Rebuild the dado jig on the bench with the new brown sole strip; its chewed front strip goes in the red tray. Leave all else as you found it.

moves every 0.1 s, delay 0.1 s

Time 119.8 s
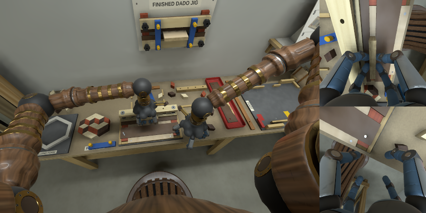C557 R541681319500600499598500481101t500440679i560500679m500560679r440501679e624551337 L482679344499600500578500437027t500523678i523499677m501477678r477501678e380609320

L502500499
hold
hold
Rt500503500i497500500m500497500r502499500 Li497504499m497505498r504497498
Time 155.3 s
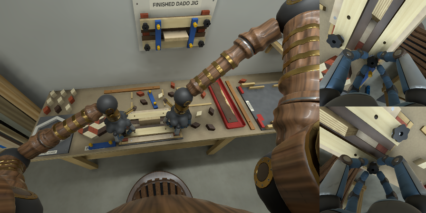C556 R525684334500600499599500489041t500469678i530500679m500530679r469500679e598541350 L446684326500600500600500491041t500530679i529500679m500469678r469500678e359634274

R501500499500522500500t500505500i497500500m500499500r505500500 L501500499500522500500t500495500i501500500m500505500r505500500
R500500499500540500500t500502498i495501497m500495497r504500497e516518497 L501500499500541500500t500497498i495500497m501503498r502500498e484469518
R500501499500550500500t500506495i488501493m500489493r510500494 L500501499500550500500t500494496i489501494m501509495r508500495
R501501499500552500500t500510494i483501490m499483491r515499491 L500501499500552499500t500490494i483501492m501515492r513500493e484461521
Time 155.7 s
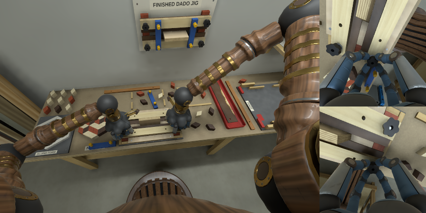C556 R525684335500600499591499459030t500476680i525499680m500526680r475501680e602545350 L446684326500600500592500460030t500524680i526499680m499474680r475500679e356627278

R500500498501552500500i483501491m499483491r515499492 L500500499500552499500t500489494i483501492m501516492r515500493
R500499498501552499500e517527494 L500499499500552500500i484501492m502516492
R500499499500552499500i484502492m500484492 L500499499500552500500
R500499499500552500500 L501499499500552500500r514499493e496463521
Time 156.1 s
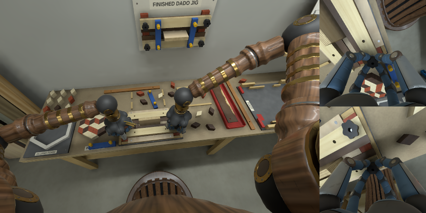C557 R525684335500600499534499406028t500476679i524499679m500524679r476500679e611556347 L446683326500600500536500407029t500523679i524499679m499475679r476500678e350610287

R500499498500552500500 L501499499500552500500
R500499498500552500500e513527491 L501499499499552500500
R500499499500552499500 L501499499499552499500e501465518
R500499499500552499500 L501499499500552499500
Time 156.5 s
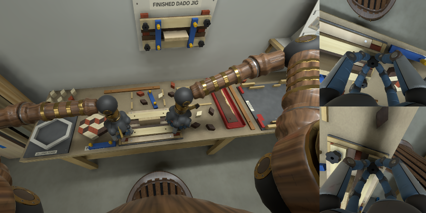C557 R525684334500600499457499410028t500476679i524499679m500524679r476500679e619569342 L446683326499600500458500409029t500523679i523500679m499475679r475500679e349595295

R499499498500552500500 L501499499500551500500i485501493m503515493r515498493
R499499498501552500500 L501499499500551500500e507469518
R500499498500551500500m499485493 L501499499500552500500
R500499499500551500500e507530487 L501499499500552500500e509468517
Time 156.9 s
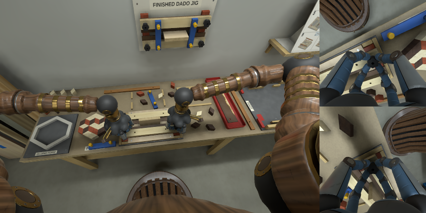C557 R525684334500600499405500468028t500476679i524499679m500524679r476500679e624582337 L446684326500600500406500466029t500524679i524500679m499476679r476500679e350580303

R499499499500552499500 L501499499500552500500
R499499499500552499500 L501500499500552500500
R499499498500552500500 L501500499500552500500e514471516
R500499498501552500500 L501499499500552500500
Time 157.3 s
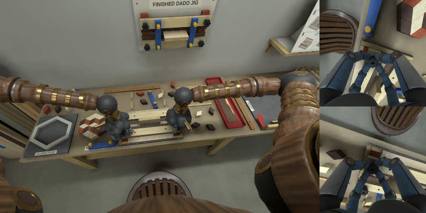C557 R525684334500600499411501545028t500476679i524499679m500524679r476500679e628596330 L446684326500600500410499543029t500524679i524501679m500476679r476500678e354567310

R500500499501552499500 L501499499500552500500
R499499499500552499500e498535484 L501499499500552500500
R499499499500552500500 L501500499500552500500
R500499499500551500500 L501499498499552500500e521473514
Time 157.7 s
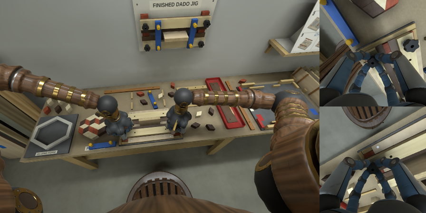C556 R525684334500600499469501595028t500476679i524499679m499524679r476500679e628612322 L446684326500600501467499595029t500524679i524501679m500476679r476500678e361555316

R500499499500551500500 L501499498500552500500
R500499499501552499500e490535478 L501500499500552499500
R500499499501552499500 L500500499500552499500
R499500499500552499500e485536476 L500500499500551500500r513500494e526475512
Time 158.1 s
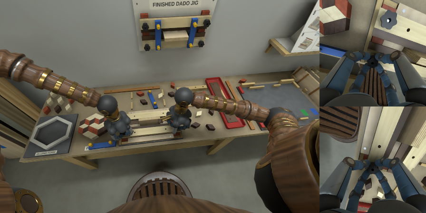C557 R525684334500600499546501589028t500476679i524499679m499524679r476500679e626628311 L446684326500600500545500589029t500524679i524501679m500475679r476499678e370543321

R500499499500552499500 L500499499500551500500
R500499499501538499500 L501499499500538500500
R500499498501517500500 L500499499500517500500
hold
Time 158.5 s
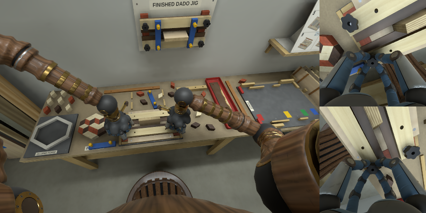C556 R525684335500600499593500537028t500476679i524499679m499524679r476500679e619643301 L446684326500600500592500539029t500523679i524500679m500475679r476500679e380533325

Lt500491496i486501493m502513493r511499494
Ri485502492m500486493r514500493 Lt500493497i489501495m502510495r509499496
R500499499t500505498i493501497m500493497r507500497e502495507 Lt500497499i495500498m501505498r504500498
R500499499500499500500t500499500i500499500m500500501r500500501e504490511 Lt500500499i500499500m500501500r501500500e494507498
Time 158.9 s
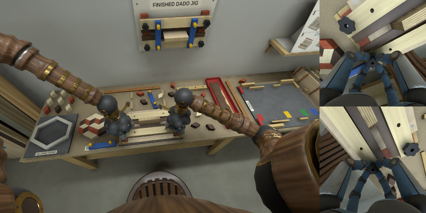C556 R525684334500600499594500534028t500476679i524499679m500524679r476500679e619643300 L446684326500600500593500536029t500524679i524500679m500475679r476500679e380533326

Ri501500500m500501500r499500500e505488511 Lt500501500i501500500m500499500r499500500e489511497
R500500499500499500500t500498500i501500500m500502500r498500500e505488510 L500500499500499500500t500502500i501500500m500499500r499500500e489511497
R500500499500485500500t500498499i502500499m500502499r498500499e508482515 L500500499500485500500i502500499m500498499r498500499e486514495
R500500499500464500500t500497499i503500499m500503499r497500499 L500500499500464500500t500503499i503500499m500497499r497500499
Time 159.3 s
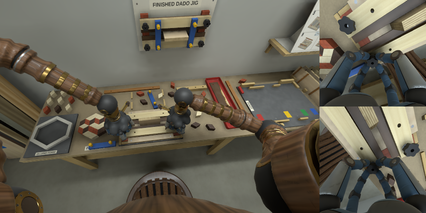C556 R525684335500600499593500538033t500474679i526499680m499526680r474499679e621639304 L446684326500600500592500539033t500526679i526500680m500473680r474499679e377536324

R500499499500451501500t500494500i508500500m500506500r494500500e512463526 L500500498500451500500t500506499i507500499m500493499r493501499
R500499499499448501500i506500500 L500500498500448500500t500506500
R500499499499448501500i504501500 L500500499501448500500i504500500m500497500r496500500
R500499499500448501500m501501500e506462524 L500500499501448500500r499500501
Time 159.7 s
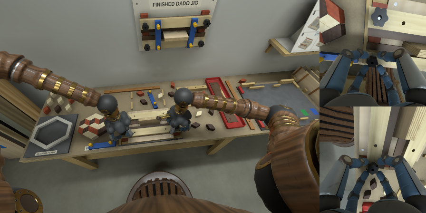C557 R525684334500600499544501590044t500468679i532499679m499532679r469499679e626624314 L446684326500600500543500590045t500531679i532500679m500467678r468500678e367546320

R500499499500450501500 L500499498500450500500
R500499499500455500500 L500499499500454500500e487523490
R500499499499458500500e500480512 L500500499500457500500
R500499499499455501500 L501500499500455500500
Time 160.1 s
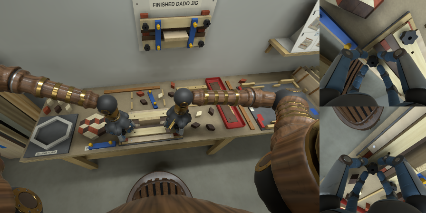C556 R525684334501600500473500596045t500468679i533500679m500532679r468499679e628609324 L446684326500600500471500596046t500532679i533500679m500467679r468500679e359558314

R500500499500451501500 L500500499500451500500
R500499499500449501500i499500500 L500500499501449501500
R500499499500448500500 L500500499500449501500e491529488
R500499499500448500500 L500500499500449500500
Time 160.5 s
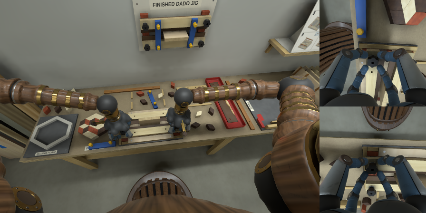C556 R525684334500600499414500552045t500468679i533500679m500532679r468499679e628598329 L446684326500600500413500550046t500532679i533500679m500467679r468500679e353570308

R500499499500448501500e492466517 L500500499501448500500e492529484
R501499499500448501500 L500500498500448500500
R501499499500449500500 L500499499500448500500
R500499499500449500500 L501499499500448500500
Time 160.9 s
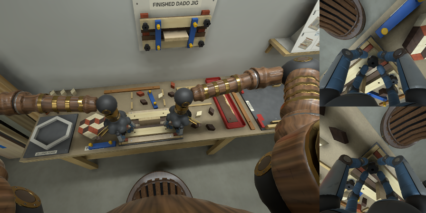C557 R525684334500600500403500475045t500468679i532500679m500532679r468499679e625583337 L446684326500600500404500473046t500532679i533500679m500467679r468500679e349583301

R500499500500448500500e487469513 L501500499500449500500e499532485
R500499499499448501500 L500500499500449500500
R500500499499448500500 L500500499500448501500
R500499499500450500500e484472511 L501500499500449501500e503532485
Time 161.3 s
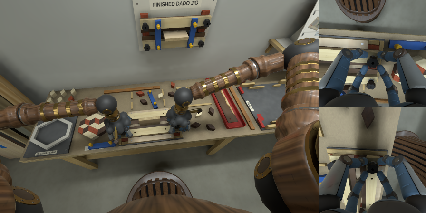C557 R525684334500600499450499413045t500468679i532500679m500532679r468499679e619570342 L446684326501600500451500413046t500532679i533500679m500467679r468500679e348598293

R501499499500454501500 L501500499500453500500e504520491
R501499499500457501500 L500499499501457500500
R501500499500455500500 L500499499501456501500e505526487
R500499499500451500500 L501500498500452500500
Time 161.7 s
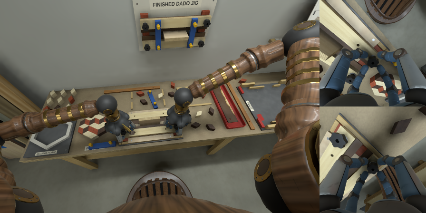C557 R525684334500600499518499402045t500468679i532500679m500532679r468499679e613559346 L446684326500600500520500402046t500532679i533500679m500467679r468500679e349609287

R500499499500449501500e479473507 L501500499500449500500
R501499499500449501500 L500500499500448500500
R501499499500449500500 L500499499500449501500e516536482
R500499499500448500500 L501500498500449501500
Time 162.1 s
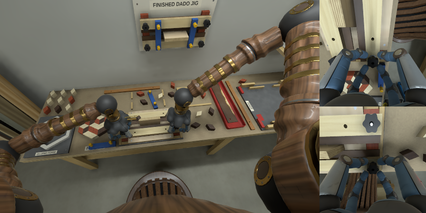C556 R525684334500600499582500443045t500468679i532500679m500532679r468499679e604547349 L446684326501600500583499445046t500532679i533500679m500467679r468500679e354625278

R500499499500456501500 L501500499501456501500e518530485
R501499499500477500500 L501500499501477500500
R501500499500494500500 L501499499500494500500
hold
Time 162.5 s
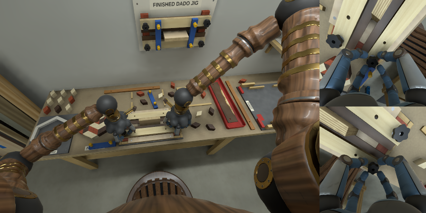C556 R525684334500600500600500490045t500468679i532500679m500532679r468499679e596539351 L446684326501600500600499492046t500532679i533500679m500467679r468500679e361637271

hold
Rt500505500i496500500m500495500r505501500 Lt500495500i496500500m500504500r505500500e497494505
R500499499500501500500t500510500i490500500m500489500r511501500 L500499499t500490500i490500500m500509500r510500500e494489508
Rt500512500i488500500m500487500r513500500 L500499499501501500500t500488500i488500500m500511500r512500500e493487508
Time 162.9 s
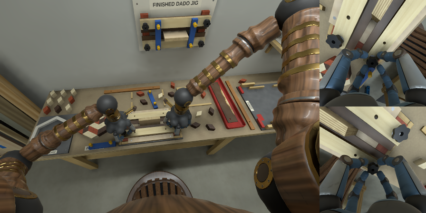C556 R525684334500600499599500490040t500470679i530500679m500530679r470500679e596539351 L446684326500600500600500491042t500530679i531500679m500469679r470500679e360636272

R500499499500504500500t500503499i496500498m500495498r505500498 L500499499500505500500t500495500i489500500m500511500r506500500e492486509
R500500499500522500500t500503497i493500495m500491494r507500495 L500500499500522500500i498500499m500501499r503500499e488477514
R500501499500541500500t500507495i487500492m499486491r512500492 L500501499500541500500t500495496i493500495m500506495r508500495
R500499499500550500500t500509495i486501493m499485492r513499493 L501500499500550500500t500490495i488500493m501511493r514499493
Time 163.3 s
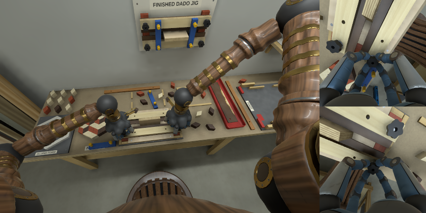C556 R525684335500600499594500467030t500476678i525500678m501525679r476501679e598541351 L446684326500600500595500469031t500525680i525500680m499474680r475501680e356629277

R500498499500552500500e521523495 L501500499500552500500t500488494i485500492m501515492r517499491e487462522
R500499499500552499500 L500499499500552500500i486501493
R500499499500551499500 L500499499500552500500t500490495i486502493
R500498498501549500500m498486493 L500499499500549499500e495474514
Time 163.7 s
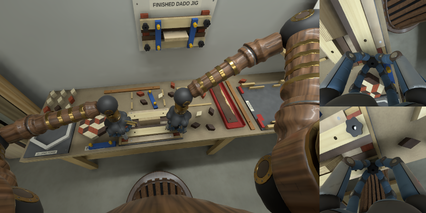C557 R525685335500600499543499410029t500476678i525500678m501525679r476500678e608552348 L446684326499600500545501411029t500523679i524499679m499474678r476500679e350613286

R500498498501545500500 L500499500499545499500r516499492
R500499498500543500500 L501499500500543500500
R500499499500546499500e512522493 L501499500500546500500e500486509
R500499499500550499500 L501499499500550500500e500467518
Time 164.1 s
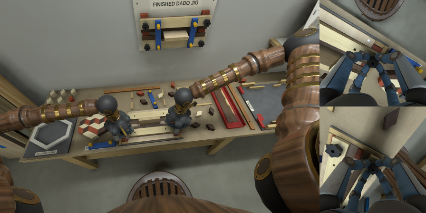C557 R525684334500600499475499403029t500476678i525499678m501524678r476500678e616563344 L446684326500600500477500403029t500523679i524500679m499475678r476501679e349601292

R500499498500552500500 L501499499500552500500
R500499498500552500500 L502499499500552500500
R500498498500552499500e510529490 L502499499500552499500e505467517
R500498499500552499500 L501499499500552499500
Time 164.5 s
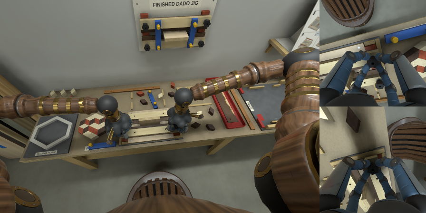C557 R525684334500600499413499450029t500476678i525499678m500524678r476500678e622576339 L446684326499600500415500448029t500524679i524500679m499475678r476501679e349587300

R499499499501551500500 L501499499500552500500
R500499498501551500500e508531486 L502499499500552500500m502513494r516497492
R500498498500552500500 L502499499500552500500
R500498499500552500500i488503494 L501499499500552499500e512469516
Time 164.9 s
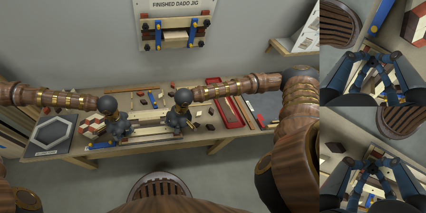C557 R525684334500600499403500526029t500476678i524499678m500524678r476500678e626589333 L446684326499600500403499525029t500524679i524500679m500475678r476500679e353573307

R500499499500552499500 L501499498499552499500
R499499498500552499500e501532485 L502499498500551500500
R499498499500552500500 L501499498500551500500
R500498499500552500500 L501499498500552500500
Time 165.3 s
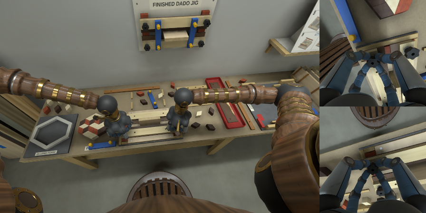C557 R525685334500600499451501587029t500476678i524500678m500524678r476499678e628604326 L446684326500600501449499586029t500523679i525501679m501475678r476500679e358559313

R500499498500552499500e497535481 L501499498500552500500
R500499498501552499500 L501499498500552500500
R500499499501551499500 L501499498500552500500e521473513
R500498499500551500500 L500499499500552500500m499513493r515499492
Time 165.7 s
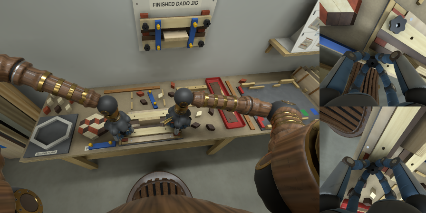C557 R525685334500600499528501596029t500476678i524500678m500524678r476499678e627620316 L446684326500600501526500597029t500523679i525501679m501475678r476499679e366548319

R500498499500552500500e487536476 L500499499499552500500
R499499498501552499500 L500499499500552500500
R500499498501547499500e484531479 L500499499500547500500
R500498499500528499500i488501494m500487494r512501494 L500499499500527500500
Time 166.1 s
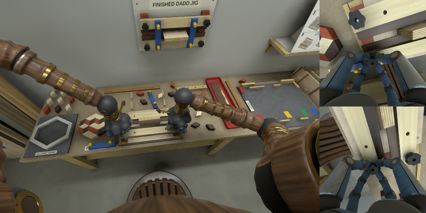C557 R525685334500600499587501548029t500476678i524500678m500524678r476500678e622636305 L446684326500600500587500550029t500523679i524500679m500474678r476499679e376537324

L500499499500508500500
L500499499500501500500
hold
hold
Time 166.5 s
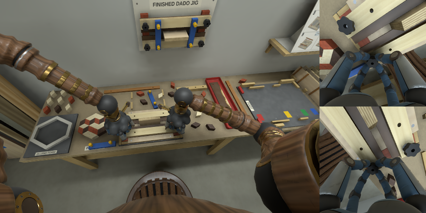C557 R525684335500600499594500534029t500476678i524500678m500524679r476500678e620641302 L446684326500600500593500536029t500523679i524500679m500474678r476499679e380534325

hold
L500499498
R500498499
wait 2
Rt500506497i491501496m500491495r509500496e502495504 Lt500493497i489501495m500510496r511500495
Rt500502499i497500499m500497499r503500499e504490508 L500499498500499500500t500498499i497500499m500503499r503500499e494505498
Rt500499500i501500500m500501500r499500500e505488510 Lt500501500i501500500m500499500r499500500e489509496
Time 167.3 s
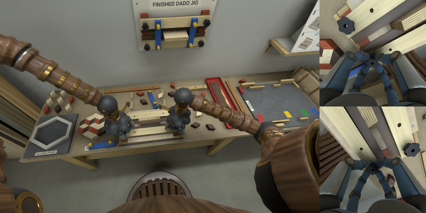C557 R525684334500600499594500534029t500476678i524500678m500525679r476500678e620640303 L446684326500600500593500536029t500523679i525500679m500474678r476499679e379534325

R499498499501495500500t500499500i501500500m500501500r499500500e506486511 L499499499500496500500t500501500i501500500m500499500r499500500e488511495
R499498499500477501500t500498500i502500500m500502500r498500500 L500499499500477500500t500502499i502500499m500498499r498500499
R500499499500458501500t500498499i502500499m500502499r498500499e511467524 L500499499500457500500t500502499i502500499m500498499r498500499
R500499499500449500500t500495500i505500499m501505499r495500499 L500499499500449500500t500507500i506499500m499494500r494500500
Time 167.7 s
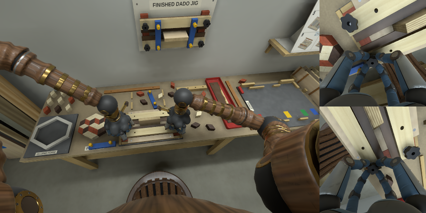C556 R525684335500600499588500548033t500474678i526500679m500527679r474500679e623634308 L446684326500600500587500550033t500525679i527500679m501472679r474499679e373540323

R500499499500448500500i505500500r495500499e509461527 L499500499500448500500i506499500m499494500r494500500
R500499499499448501500t500496501i504500501r496500500 L499500499501448500500i504500500m500496500
R500499499499448501500r498500501 L500500498501449500500m500500501
R500499499500452501500i501500501e502466520 L501500498500452500500r499501500
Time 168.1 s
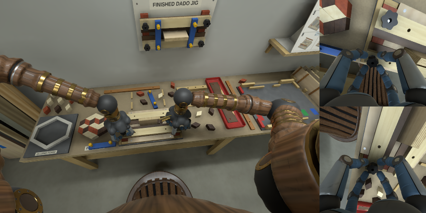C557 R525684334500600499527500596042t500469678i531500678m500532678r469500678e628617319 L446684326500600500525500597045t500532679i533500679m500467678r469499679e363551317

R501499499500456501500e500476513 L501500499500456500500
R501499499499457500500 L500499499500457500500
R501500499499453500500 L500499499500453500500e488523489
R500500499500450501500 L500500499500450500500
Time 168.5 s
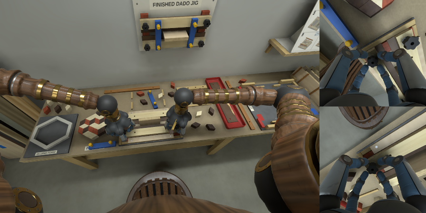C556 R525684334500600499459501591044t500468679i532500679m500532678r468500679e628605326 L446684326500600500457500590045t500532679i533500679m500468679r468500679e356562312

R499499500500449501500 L500500499500449500500
R500499499500448500500e492466517 L500499499500448501500
R500499499500448500500 L500500499500448501500
R500499499500448501500 L500500499500448500500
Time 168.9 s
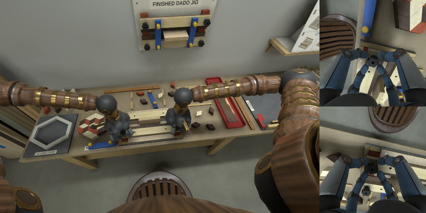C557 R525684334500600499406500535044t500468679i532500679m500532678r468500679e626590333 L446684326500600500406500534045t500532679i533500679m500468679r468500679e352574306

R500499499499449501500 L501500499501448500500
R501499499500449500500e488467514 L500500498500449500500e497531485
R501499499500448500500 L500500499500449500500
R500499499500448501500 L500500499500448500500
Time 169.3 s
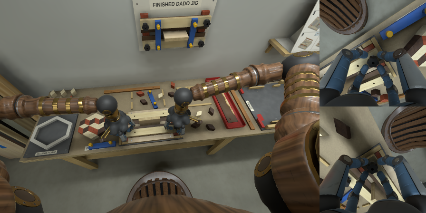C556 R525684335500600499409500459044t500468679i532500679m500532678r468500679e622577339 L446684326500600500410500457045t500532679i533500679m500468679r468500679e349589298

R500499499500448501500 L501499499500448500500
R500499499500448500500e483470511 L501499499500449501500e503534484
R501499499500451500500 L500500499500451501500e504525489
R501499500500456500500 L500500499501455500500e503518491
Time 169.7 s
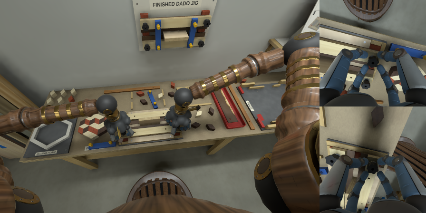C556 R525684334500600499466499406044t500468679i532500679m500532678r468500679e616564344 L446684326500600500468500405045t500532679i533500679m500468679r468500679e349604290

R501499499500457500500 L501500499501457500500
R500499499500454500500 L501499499500454500500
R500499499500450501500 L500499499500450500500e511534482
R500499499499449501500 L500500499500449501500
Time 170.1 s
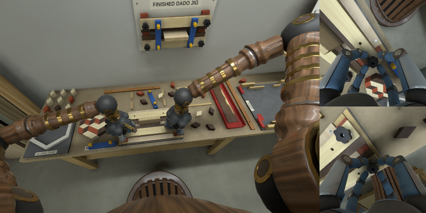C557 R525684334500600500534499406044t500468679i532500679m500532678r468500679e609553348 L446684326501600500536500407045t500532679i533500679m500468679r468500679e351616284

R501499499500449500500e476474506 L501500498500449501500
R501500499500448500500 L501500499500448500500
R500499499500449500500 L500499499501449500500e520535480
R500499499500464501500 L500500498500464501500
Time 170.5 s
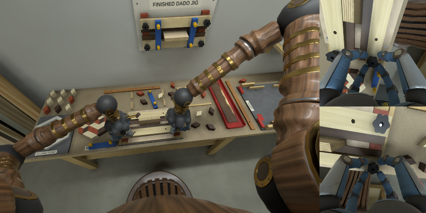C556 R525684334500600499591499458044t500468679i532500679m500532678r468500679e599542350 L446684326501600500592499460045t500532679i533500679m500468679r468500679e358632274

R501499499500485501500 L501500499500485501500
hold
R501500499
hold
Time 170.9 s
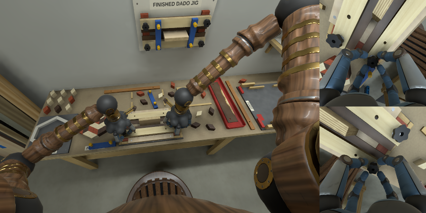C556 R525684335500600500600500490044t500468679i532500679m500532678r468500679e595538351 L446684326500600500600500492045t500532679i533500679m500468679r468500679e362639271

hold
hold
R500500498
hold
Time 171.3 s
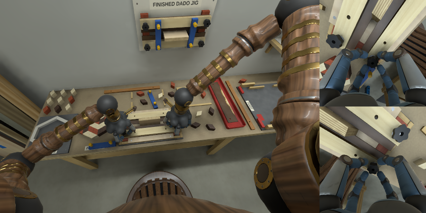C556 R525684335500600499599500490044t500468679i532500679m500532678r468500679e596538351 L446684326500600500600500492045t500532679i533500679m500468679r468500679e362639271

hold
Rt500501500i498500500r501500500e501503500 Lt500498500i499500500m500502500r501500500e496494504
R501500499500501500500t500506500i493500500m500494500r507500500e506508500 L500499499500501500500t500493500i494500500m500508500r507500500e493489506
Rt500511500i488500500m500489500r512500500e509511499 Lt500487500i488500500m500513500r512500500e492488507
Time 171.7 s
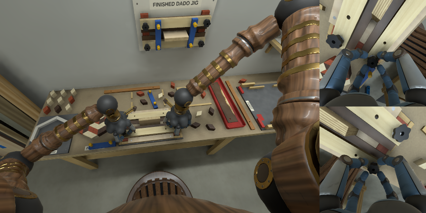C556 R525684334500600499599500489043t500469679i531500679m500532678r468500679e596539351 L446684326500600500600500491043t500531679i532500679m500469679r468500679e361638271

R501500499500504500500t500511500i489500500m500489500r512500500e511512499 L500499499500504500500i488500500m500508499r512500500e492486509
R500499499500521500500t500505500i499500499m500495500r506500499e515517497 L501499499500521500500t500499500i494500500m500504499r506500500e488478514
R500500499500539499500t500502499i494500497m499496498r504500498 L501500499500540500500t500495497i496500497m500508496r504500497
R500501499500548499500t500506496i488500493m499490494r509500494 L500501499500548500500t500492495i491501494m501514493r510500494e484464521
